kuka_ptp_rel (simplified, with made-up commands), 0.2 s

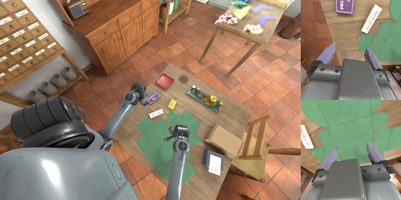R joints 7 -5 -36 81 -9 -90 45, 392 24 151, 0 0 -100, 0 -100 0, 94. L joints -10 -6 23 112 -6 -100 -18, 343 361 207, 0 0 -100, 0 -100 0, 94. Torso joints 659. Base. Head 54 65. Camera 196 49 990, 25 34 -91, 81 -59 0

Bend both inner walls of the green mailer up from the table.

R: PTP_REL {A1 -0.07, A2 -0.01, A3 -0.06, A4 0.03, A5 0.02, A6 0.01, A7 0.04}
L: PTP_REL {A1 -0.08, A2 -0.02, A3 0.07, A4 0.06, A5 -0.01, A6 0.00, A7 -0.06}
SET_base({forward 10.0, left -8.3, turn_left 2.37})
